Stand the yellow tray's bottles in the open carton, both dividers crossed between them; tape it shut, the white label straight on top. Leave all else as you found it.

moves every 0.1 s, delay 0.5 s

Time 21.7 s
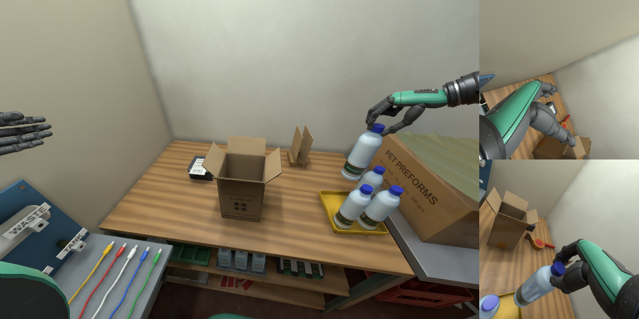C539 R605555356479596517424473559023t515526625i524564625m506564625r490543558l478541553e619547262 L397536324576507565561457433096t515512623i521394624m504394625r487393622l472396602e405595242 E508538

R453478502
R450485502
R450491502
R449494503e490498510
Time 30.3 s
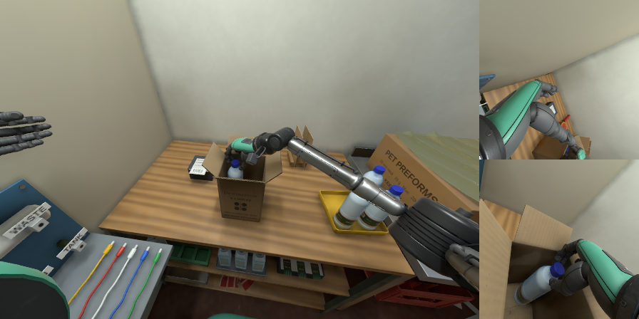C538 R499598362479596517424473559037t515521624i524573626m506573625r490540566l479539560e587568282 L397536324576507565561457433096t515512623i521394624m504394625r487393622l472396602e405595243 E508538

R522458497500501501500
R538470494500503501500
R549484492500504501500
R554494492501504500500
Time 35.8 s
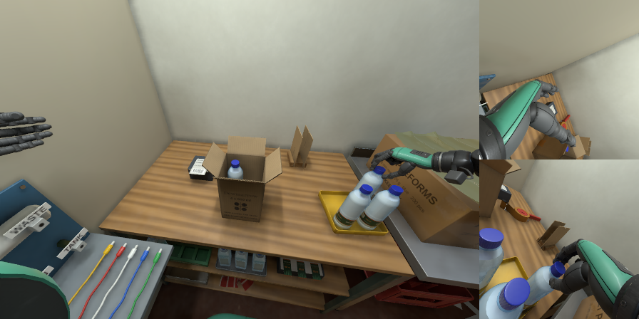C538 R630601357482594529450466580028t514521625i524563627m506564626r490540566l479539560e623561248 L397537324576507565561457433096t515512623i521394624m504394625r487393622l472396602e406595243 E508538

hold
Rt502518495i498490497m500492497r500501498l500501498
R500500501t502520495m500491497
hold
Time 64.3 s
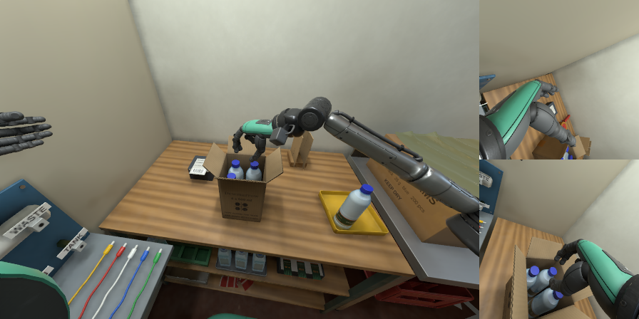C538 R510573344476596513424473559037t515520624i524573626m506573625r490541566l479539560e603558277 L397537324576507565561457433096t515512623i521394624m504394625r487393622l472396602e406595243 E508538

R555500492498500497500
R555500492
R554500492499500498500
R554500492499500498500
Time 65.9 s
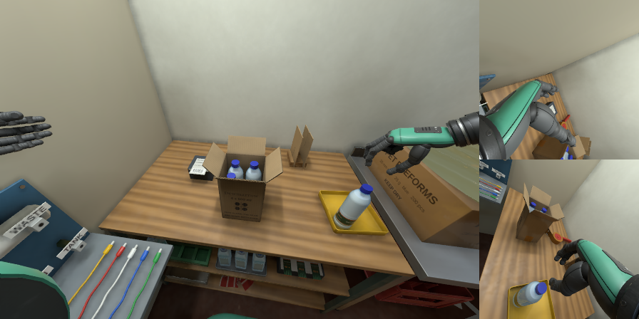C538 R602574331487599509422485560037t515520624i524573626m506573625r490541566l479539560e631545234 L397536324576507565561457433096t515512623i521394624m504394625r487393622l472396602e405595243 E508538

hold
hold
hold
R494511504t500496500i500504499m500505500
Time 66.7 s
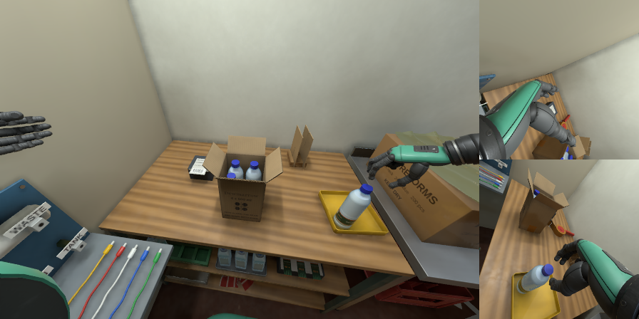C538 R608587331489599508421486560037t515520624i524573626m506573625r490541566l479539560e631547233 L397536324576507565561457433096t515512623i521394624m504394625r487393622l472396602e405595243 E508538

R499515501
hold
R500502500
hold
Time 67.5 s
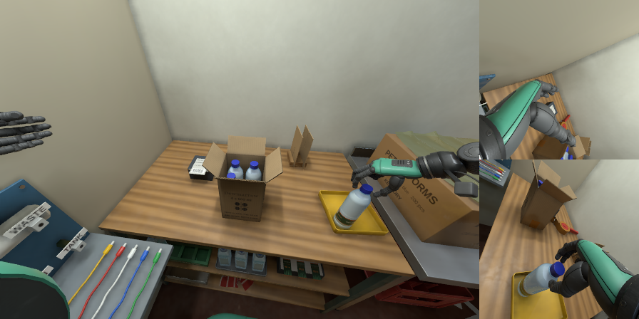C538 R605600334489599509421486559045t515517624i524577625m506577625r490541566l479539560e629552235 L397536324576507565561457433096t515512623i521394624m504394625r487393622l472396602e405595243 E508538

Rt500510500i500489500m500488500
Rt500497500i500489500m500489500
Rt501505499i499500500m500498499
Rt502520494i498497498m499495496r500500497l500500498
R500501500t504533488i498494496m499492494
Rt503531489i498488496m499487494r500500497l501500497
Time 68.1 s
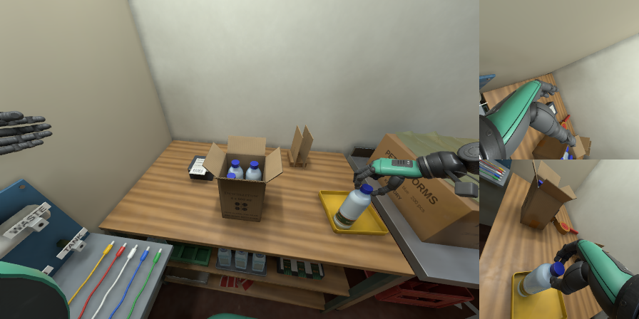C538 R605600334489599509421486559027t515526624i524568625m506568625r490541566l479539560e629552235 L397536324576507565561457433096t515512623i521394624m504394625r487393622l472396602e405595243 E508538

Rt503529489i498485495m500484493r500500497l501501497
Ri498484495
Rr500500497l500500498
Rr500500497l500500498
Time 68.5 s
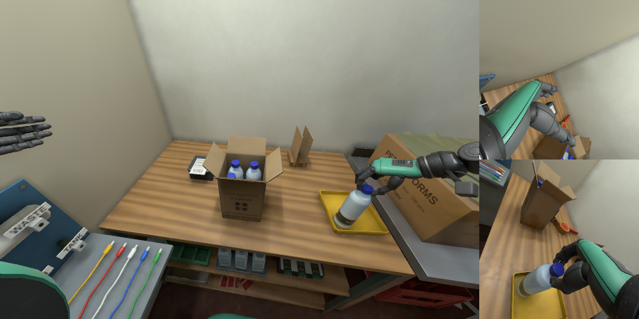C538 R605600334489599509421486559025t515524625i524564626m507564626r490541566l479539560e630552235 L397536324576507565561457433096t515512623i521394624m504394625r487393622l472396602e406595243 E508538

hold
R500498500i497486496r500501497l500501498
R500490499
R500479500499500500500e501492500
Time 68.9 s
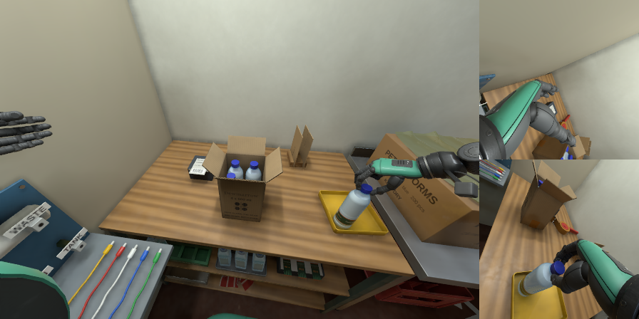C538 R605600334490599509421486559022t515529624i524566625m507566625r490541562l479540556e629552235 L397536324576507565561457433096t515512623i521394624m504394625r487393622l472396602e405595243 E508538

R499465500r500501498l500501498
R499454500500501499500
R499448499
R499444499500501500500
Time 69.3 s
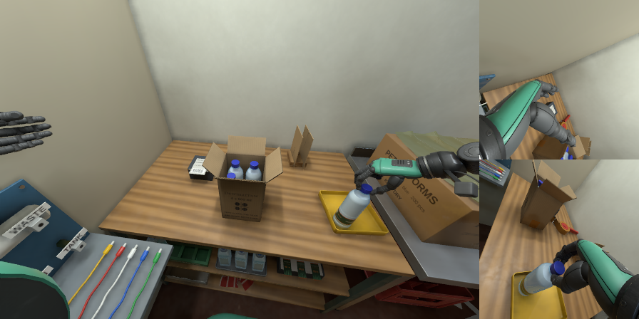C539 R605600334490599509421486559022t515528624i524566625m507565625r490541559l479540553e629552235 L397536324576507565561457433096t515512623i521394624m504394625r487393622l472396602e405595243 E508538

R500444499
R500444499
R498445499499501500500
R496445500e497487515
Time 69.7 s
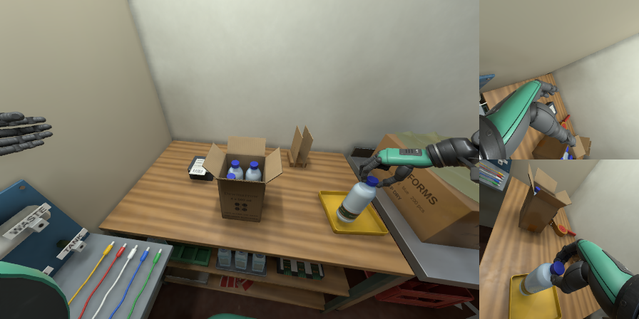C539 R604591334490599508421487559022t515528624i523566625m507565625r490542557l478541552e630549235 L397537324576507565561457433096t515512623i521394624m504394625r487393622l472396602e405595242 E508538

R493446500500501500500e496486518
R488447500
R481450501500501500500
R474454502
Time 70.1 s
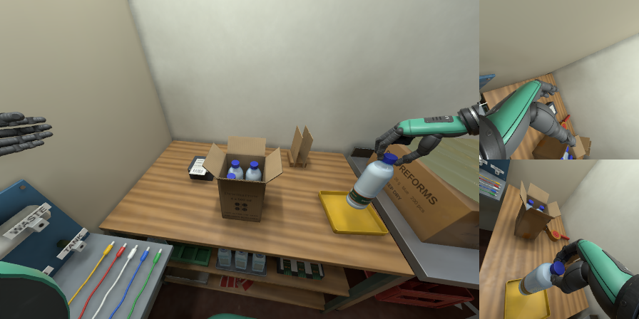C538 R605566334490599508421488561022t515528624i523566625m507565625r490542556l478542551e630545238 L397537324576507565561457433096t515512623i521394624m504394625r487393622l472396602e406595242 E508538

R467462504500502500500
R460469504500502500500
R456477505500502500500
R453483505
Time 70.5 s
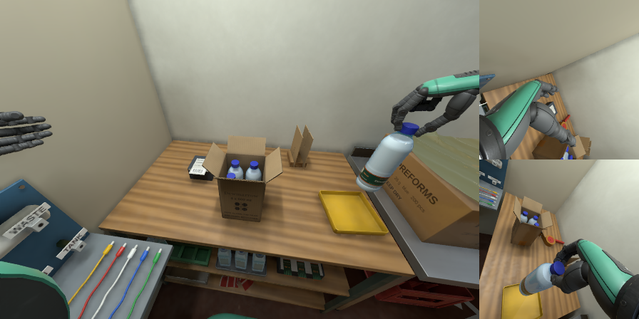C539 R602543334491599508422488562022t515528624i523566625m507565625r490542556l478542551e628540246 L397536324576507565561457433096t515512623i521394624m504394625r487393622l472396602e405595243 E508538

R452489505500502500500e490492516
R451493505
R451496505500502500500
R450498505
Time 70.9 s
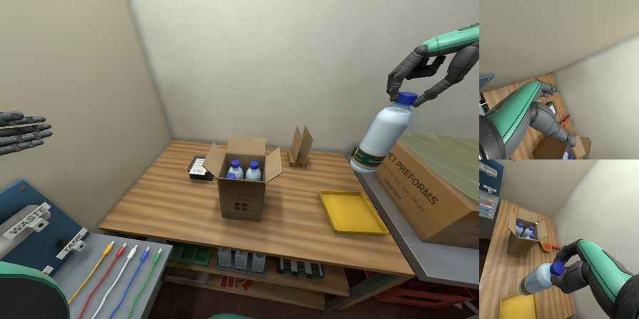C539 R589527335491599508424488564022t515528624i523566625m507565625r490542556l478542551e624535255 L397536324576507565561457433096t515512623i521394624m504394625r487393622l472396602e405595243 E508538

R451498505
R451498505501502501500
R451498505
R452498505500502500500e480492518
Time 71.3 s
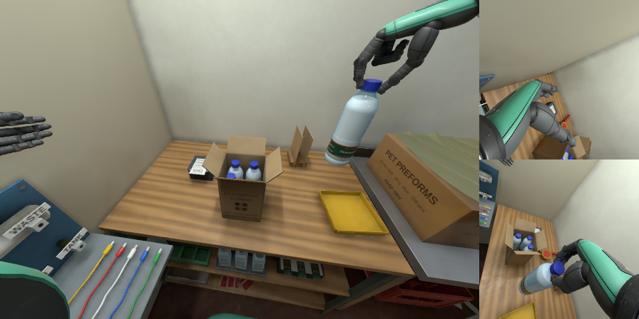C539 R569523338492599507425489566022t515528624i523566625m507565625r490542556l478542551e619532263 L397536324576507565561457433096t515512623i521394624m504394625r487393622l472396602e405595242 E508538

R455500505e479491517
R459501504e480492515
R465505503
R469504503501501501500
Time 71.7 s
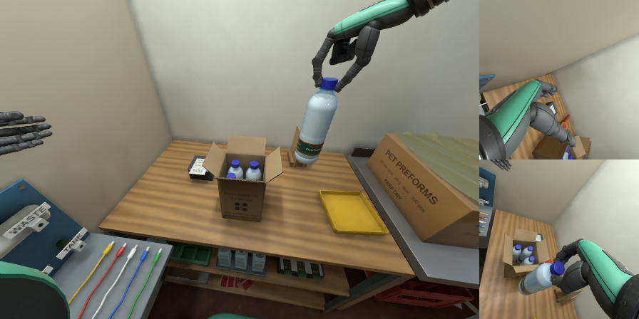C539 R548523340492599508427489567022t515528624i523566625m507565625r490542556l478542551e612530272 L397536324576507565561457433096t515512623i521394624m504394625r487393622l472396602e405595242 E508538

R472508503
R475509502
R484504501500500500500
hold
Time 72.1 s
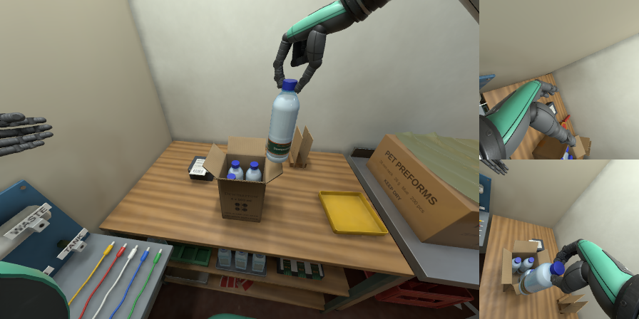C538 R529524342492599507428489568022t515528624i523566625m507565625r490542556l478542551e603528279 L397537324576507565561457433096t515512623i521394624m504394625r487393622l472396602e406595242 E508538

hold
hold
hold
hold
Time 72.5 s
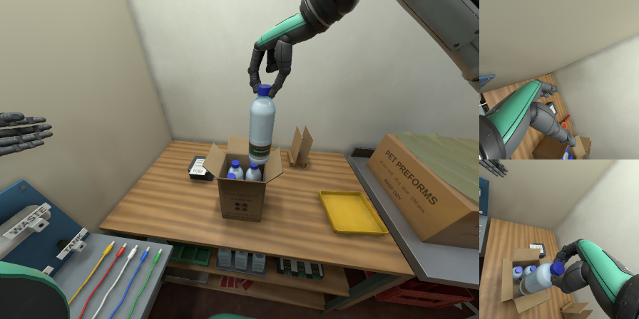C538 R517527343492599508429489569022t515528624i523566625m507565625r490542556l478542551e597528283 L397537324576507565561457433096t515512623i521394624m504394625r487393622l472396602e406595242 E508538

R501510500499500501500
R501521501498500501500
R502527502498500501500
R502525501499500501500
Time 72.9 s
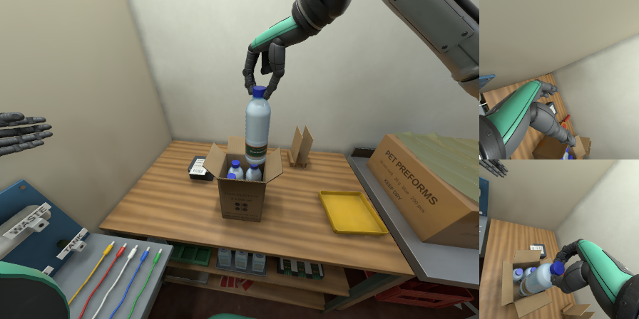C538 R515528344492599508429489569022t515528624i523566625m507565625r490542556l478542551e596528284 L397537324576507565561457433096t515512623i521394624m504394625r487393622l472396602e406595242 E508538

R502526500
R500525499e508512495
R500527500e506511496
R500529500e507512495
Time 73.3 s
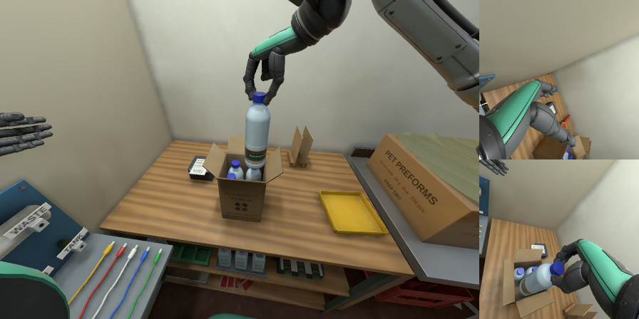C538 R515533344491599506429489569022t515528624i523566625m507565625r490542556l478542551e597531284 L397537324576507565561457433096t515512623i521394624m504394625r487393622l472396602e406595243 E508538

R500535500499500500500
R501542500
R501546500499500500500
R501546500
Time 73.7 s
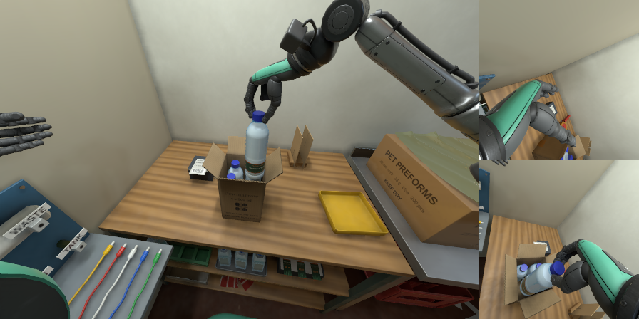C539 R515544344490599505429489569022t515528624i523566625m507565625r490542556l478542551e600537282 L397537324576507565561457433096t515512623i521394624m504394625r487393622l472396602e406595242 E508538

R500547499
R500546499499500499500
R500546500
R500543500e501515494
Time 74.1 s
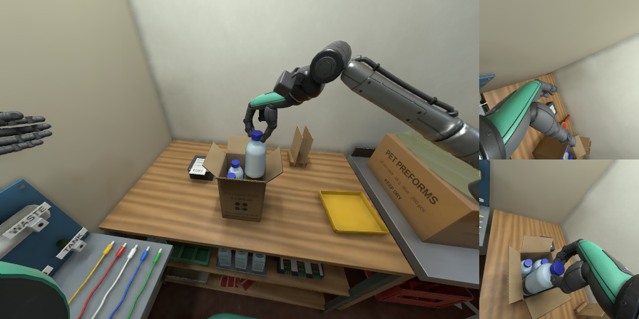C539 R515560344490599504429490569022t515528624i523566625m507565625r490542556l478542551e602543280 L397536324576507565561457433096t515512623i521394624m504394625r487393622l472396602e405595243 E508538

R500535499e501511495
R500524499
R500517500500500500500t502529489i499486495m498485494r500501500
R500512499
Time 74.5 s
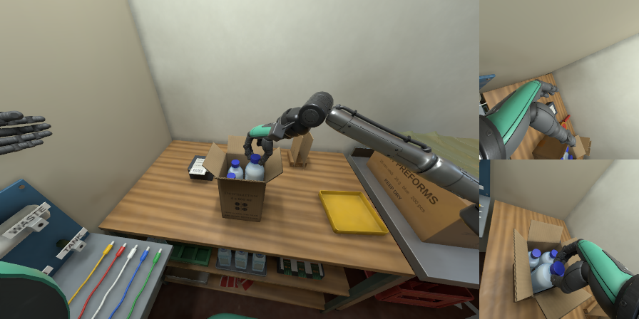C539 R515580344491600503428491569022t515528624i523566625m507565625r490542556l478542551e604553277 L397536324576507565561457433096t515512623i521394624m504394625r487393622l472396602e405595243 E508538

R500506499
hold
hold
hold
